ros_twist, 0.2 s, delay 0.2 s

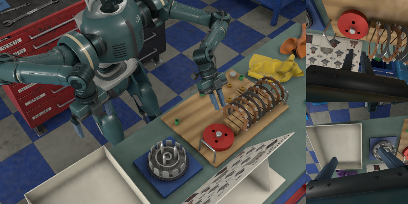R 360 -389 1187, 0 0 -100, 0 100 0, 110. L 557 53 1027, 57 -16 -81, 26 97 0, 20. Base. Camera 993 -726 2032, -48 46 -74, 74 67 -6

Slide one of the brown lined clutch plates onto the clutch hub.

right_twist: {linear: {x: 0.000, y: 0.000, z: 0.000}, angular: {x: 0.00, y: 0.00, z: 0.00}}
right_gripper: {position: 0.110}
left_twist: {linear: {x: 0.000, y: 0.000, z: 0.000}, angular: {x: 0.00, y: 0.00, z: 0.00}}
left_gripper: {position: 0.020}
cmd_vel: {linear: {x: 0.002, y: -0.011}, angular: {z: 0.19}}
